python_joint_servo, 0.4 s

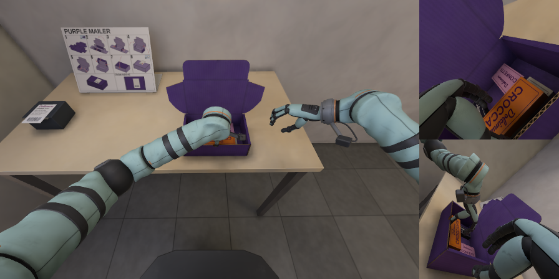R joints 33 64 -13 110 116 -64 -13, 503 -218 966, 19 33 -93, 46 80 38, 28, tips 12 19 104, 18 60 105, 4 59 105. L joints 63 14 -49 89 54 -113 100, 548 -27 854, 0 2 -100, -100 0 0, 58, tips 12 -4 105, 18 -75 106, 3 -75 106. Torso joints 214. Base. Head 0 42. Camera 160 -2 1330, 62 0 -78, 0 -100 0
right.servo_j([0.581, 1.117, -0.223, 1.921, 2.018, -1.116, -0.222])
right.gripper.move(0.028)
right.move_thumb(0.012, 0.019, 0.104)
right.move_index(0.018, 0.060, 0.105)
right.move_middle(0.004, 0.059, 0.105)
left.servo_j([1.096, 0.245, -0.853, 1.550, 0.938, -1.980, 1.746])
left.gripper.move(0.058)
left.move_thumb(0.012, -0.004, 0.105)
left.move_index(0.018, -0.075, 0.106)
left.move_middle(0.003, -0.075, 0.106)
torso.move(0.214)
base.move(0.000, 0.000, 0.000)
head.move(-0.002, 0.734)

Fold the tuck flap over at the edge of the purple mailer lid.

left.servo_j([1.154, 0.240, -0.781, 1.599, 1.065, -2.145, 1.799])
left.move_thumb(0.013, -0.004, 0.105)
left.move_middle(0.004, -0.075, 0.106)
head.move(-0.005, 0.732)
